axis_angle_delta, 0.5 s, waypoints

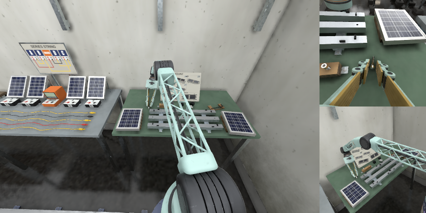R 833 -358 849, -38 52 -76, 81 59 0, 24. Base. Camera 46 156 1605, 59 -49 -64, -64 -77 0

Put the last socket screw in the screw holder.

position: -0.2 0.1 -0.4; rotation: -0.85 -0.51 0.11 0.5; gripper: 2.0
base: 0.0 0.0 0.0
